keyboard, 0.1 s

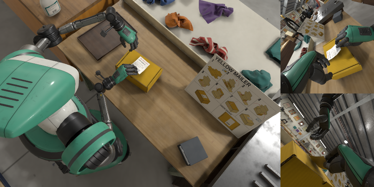R 21 1059 526, 83 44 35, 30 -87 40, 0, tips 15 41 124, 21 52 125, 4 51 125, -12 47 122, -28 49 109. L -17 1024 646, 1 100 0, -87 1 49, 23, tips 15 -28 124, 21 -66 125, 4 -66 126, -12 -67 122, -27 -69 110. Base. Camera 1183, 5 94 34, 100 -5 0

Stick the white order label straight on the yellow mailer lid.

-
